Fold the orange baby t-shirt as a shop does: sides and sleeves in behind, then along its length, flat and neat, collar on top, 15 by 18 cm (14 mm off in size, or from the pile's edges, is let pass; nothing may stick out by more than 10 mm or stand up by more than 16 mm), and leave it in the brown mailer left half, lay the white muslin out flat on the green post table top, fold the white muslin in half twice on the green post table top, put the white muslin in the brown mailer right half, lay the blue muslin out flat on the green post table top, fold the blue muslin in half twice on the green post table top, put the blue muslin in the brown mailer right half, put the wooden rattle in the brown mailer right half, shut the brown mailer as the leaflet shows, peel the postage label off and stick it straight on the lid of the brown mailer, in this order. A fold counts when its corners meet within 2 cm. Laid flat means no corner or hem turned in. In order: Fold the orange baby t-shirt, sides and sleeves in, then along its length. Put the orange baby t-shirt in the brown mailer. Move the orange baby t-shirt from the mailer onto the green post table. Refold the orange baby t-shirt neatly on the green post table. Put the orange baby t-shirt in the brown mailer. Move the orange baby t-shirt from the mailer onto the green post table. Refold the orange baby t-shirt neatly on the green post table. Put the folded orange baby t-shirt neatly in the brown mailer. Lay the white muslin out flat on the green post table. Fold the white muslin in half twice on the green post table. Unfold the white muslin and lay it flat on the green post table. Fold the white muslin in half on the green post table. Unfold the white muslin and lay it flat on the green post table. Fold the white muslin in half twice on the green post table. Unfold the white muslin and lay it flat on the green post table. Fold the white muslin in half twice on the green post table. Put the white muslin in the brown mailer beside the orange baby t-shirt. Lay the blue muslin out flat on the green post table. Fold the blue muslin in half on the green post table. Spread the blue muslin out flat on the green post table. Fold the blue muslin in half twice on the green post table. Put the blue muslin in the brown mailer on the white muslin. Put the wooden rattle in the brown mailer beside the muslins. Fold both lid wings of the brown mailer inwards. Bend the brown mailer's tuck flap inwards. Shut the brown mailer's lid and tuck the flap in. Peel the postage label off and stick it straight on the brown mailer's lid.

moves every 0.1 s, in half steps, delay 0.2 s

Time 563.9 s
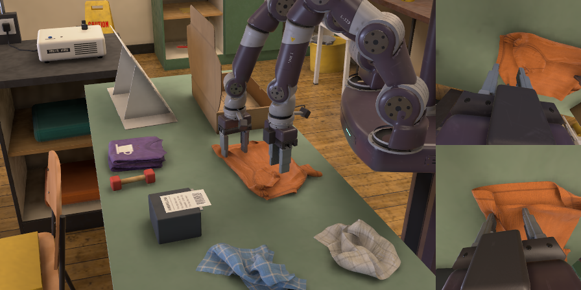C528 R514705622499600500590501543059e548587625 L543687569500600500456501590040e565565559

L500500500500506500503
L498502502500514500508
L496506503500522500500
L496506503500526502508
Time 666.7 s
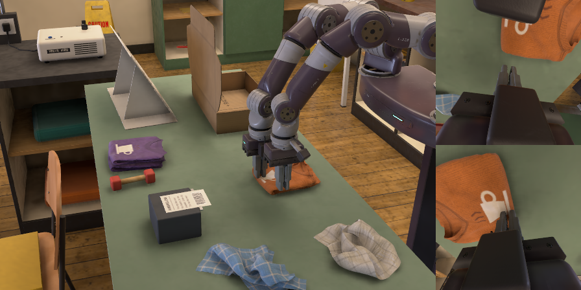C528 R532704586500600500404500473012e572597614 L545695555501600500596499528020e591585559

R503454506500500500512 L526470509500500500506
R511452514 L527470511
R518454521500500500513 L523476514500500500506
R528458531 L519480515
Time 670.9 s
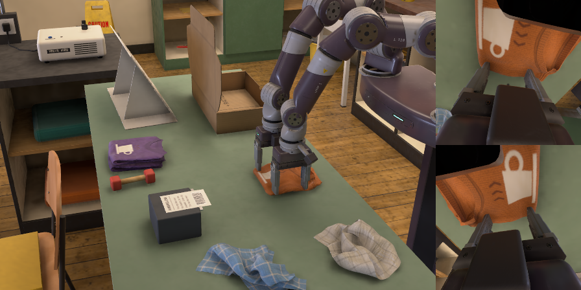C528 R542703599500600500404500473078e575588619 L551703567500600500596500528077e590589566

R522472506 L522472506
R526486507 L526484507
R523498506 L522496506
R513514504 L513516504
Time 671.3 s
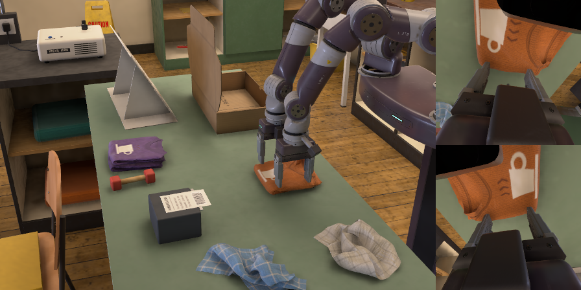C528 R546698600500600500404500473078e578583620 L555698568500600500596500528077e593583567

R504528501 L504530501
R502530502 L502530500
R502524502 L504522499
R502514500 L504514501
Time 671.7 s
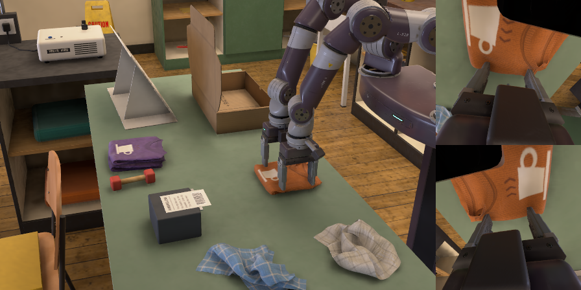C528 R547703600500600501404500473078e577586619 L556703568501600500596500528077e592587567

R502510502 L504510501
L502510500
hold
R502510502
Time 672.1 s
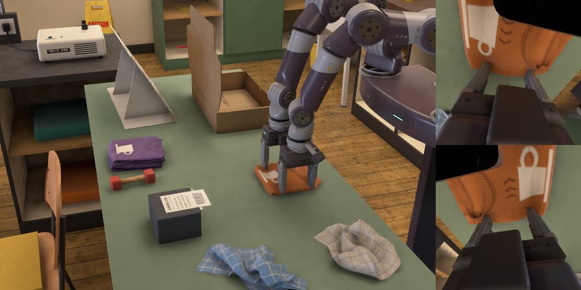C528 R547704600500600500404500473078e576587619 L556704568500600500596500528077e591588567

R502506502 L504506499
R502490502 L504488499
R505472503 L506472501
R513468504 L513468504
R523472506 L520472506
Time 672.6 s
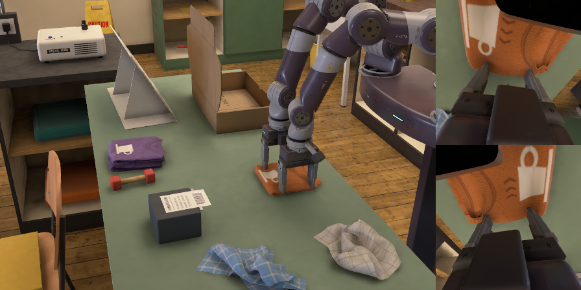C528 R547703600500600500404500473078e578585620 L556702568500600500596500528077e593585567

R525484505 L524484508
R523498504 L522496508
R513516504 L513516506
R504528501 L504528501
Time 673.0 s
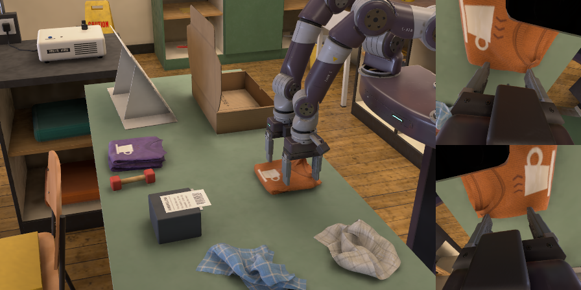C528 R552698601500600500404500473078e581581620 L560698569500600500596500528077e596581568

R502528500 L502530500
R502524502 L502524500
R502514502 L504514501
R502508502 L504508501
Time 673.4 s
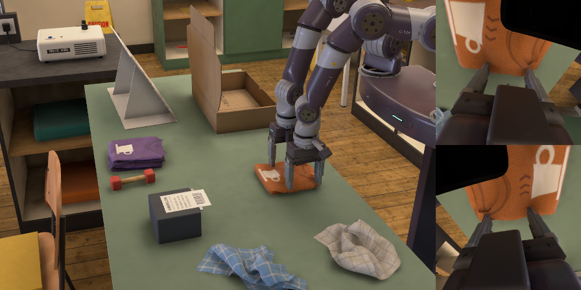C528 R552704601500600501404500473078e579585619 L561704570501600500596500528077e593586568

hold
hold
R502508502
L504506499
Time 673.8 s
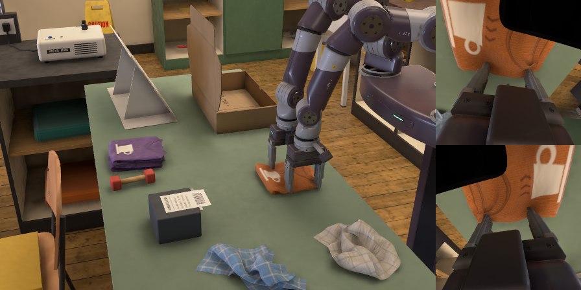C528 R552705601499600500404499473078e579585619 L561704570499600500596501528077e593586568

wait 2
R501488504 L504488497
R501468504502500498504 L504470497499500496504
R499458504 L503460495
R499454506500500500506 L503454495500500498506
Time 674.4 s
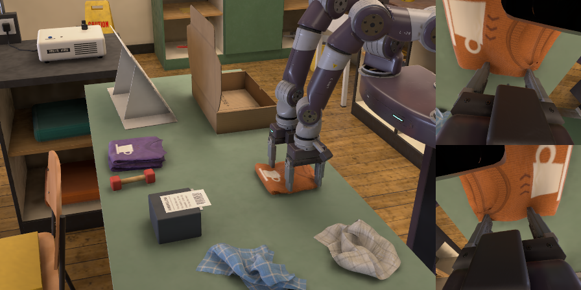C528 R552702602500600500404500473081e580583620 L561702569500600499596500528081e595584568

R496454509 L502456489
R492458512500500500506 L497458484500500500507
R486460513 L494460481
R484462513 L494464481
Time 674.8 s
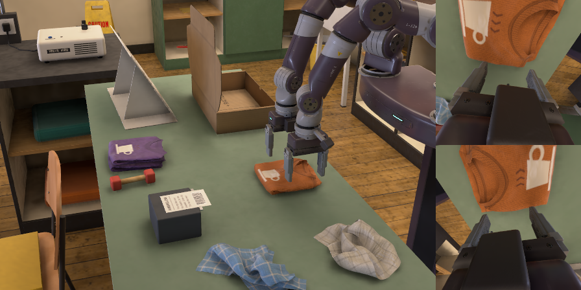C528 R551692604500600500404500473093e583576624 L561692567500600499596500528094e598577566

R493478507 L498478488
R498492502
R502498502 L502498500
hold
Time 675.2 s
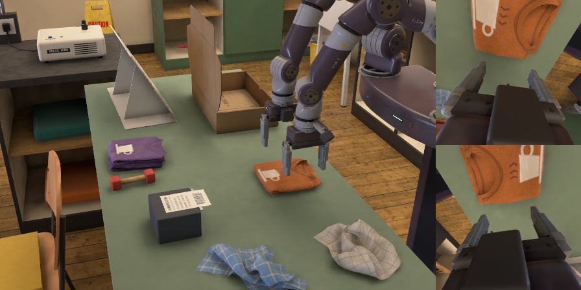C528 R549687605500600500404500473093e584573626 L560687564500600499596500528094e600574564

R500500500500500500494 L500500502500500500493
R495506495 L494506503
R488514490500500500488 L484514503500500500483
R479522484 L472522503
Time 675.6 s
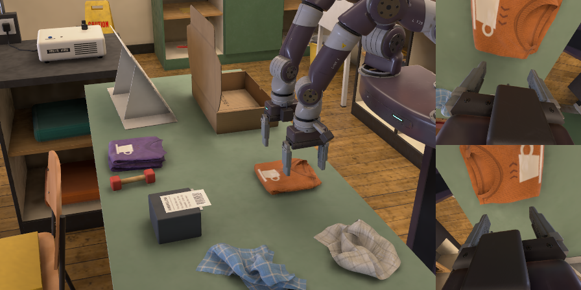C528 R548688605500600500404500473087e583574625 L559688565501600499596500528087e600574565

R474530479500500500486 L464528505500500500487
R476536478 L467534506
R480540481 L473538507
R487542486 L483542505
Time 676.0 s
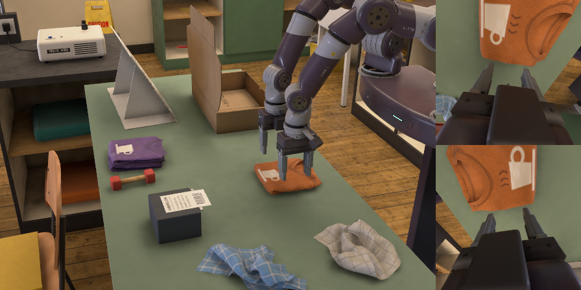C528 R543694601501600501404501473061e578581622 L552694565502600499596499528062e594582565

R494542491 L491542504
R499534496 L496534503
R500524500500500502497 L502522502500500502497
R502514500500500502496 L502510500
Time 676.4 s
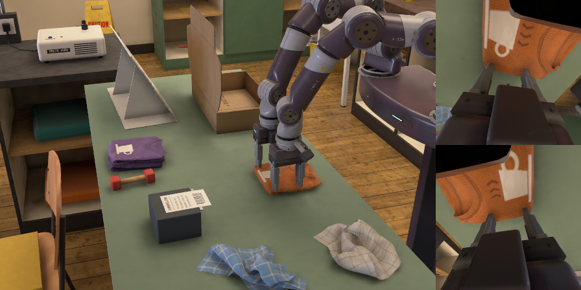C528 R540703598500600500404500473061e574589619 L549703566501600499596499528062e589590566

L504506499
hold
hold
hold
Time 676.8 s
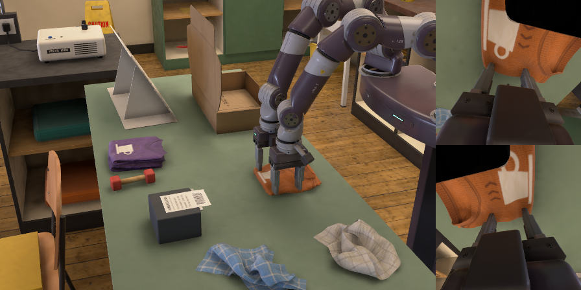C528 R540704598499600500404499473058e574590619 L549704566500600500596500528059e589591566

hold
R502506502500500498503
B494500500
B481500500
R509504504 B466500500
B455500500
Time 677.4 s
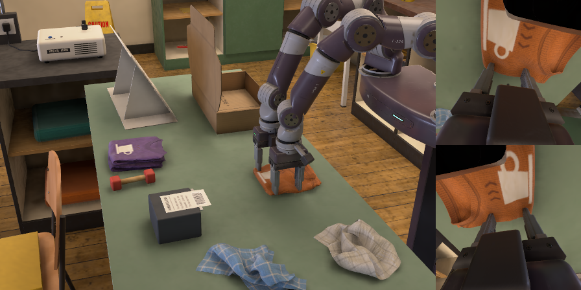C528 R541705598500600500404500473060e577590620 L550704567500600500596500528059e593590566

B451500500
B454500500
B464500500
B480500500
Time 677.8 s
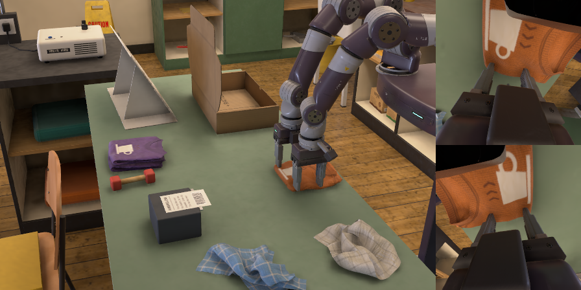C528 R562704604499600500404499473060e597590625 L570704572500600500596500528059e612591572

hold
hold
hold
hold
